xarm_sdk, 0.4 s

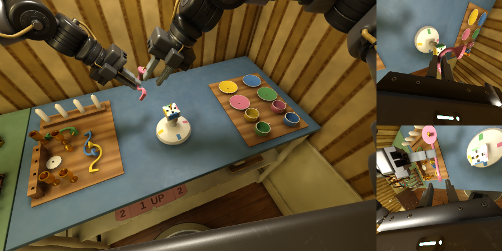R 530 21 1066, 0 61 -80, 6 -79 -61, 30. L 593 88 1001, 0 -61 -80, 10 -79 60, 11. Base. Camera 124 -11 1378, 59 -9 -80, -16 -99 0
right.set_servo_cartesian([529.6, 21.5, 1066.2, -142.7, -2.0, 2.9])
right.set_gripper_position(232)
left.set_servo_cartesian([593.1, 87.6, 1001.3, 142.8, 3.5, 4.4])
left.set_gripper_position(82)
base.move(0.0, 0.0, 0.0)

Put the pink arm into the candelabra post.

right.set_servo_cartesian([528.8, 27.6, 1056.9, -142.2, -2.2, 2.4])
left.set_servo_cartesian([593.1, 88.6, 1001.5, 142.7, 3.5, 4.5])
left.set_gripper_position(0)
base.move(0.1, 0.0, 0.0)
